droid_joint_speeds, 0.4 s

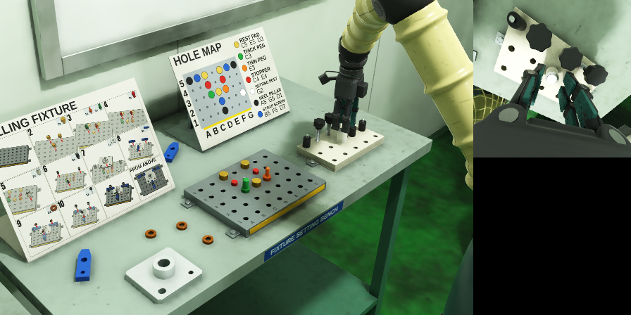R joints 143 5 -56 106 35 -53 -64, 531 -677 87, 0 0 -100, -15 -99 0, 37. Torso joints 480. Camera 290 883 913, 29 -80 -53, -93 -36 3

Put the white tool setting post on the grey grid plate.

[-0.07, 0.05, 0.06, 0.04, 0.07, 0.12, -0.05, 0.67, 0.000]
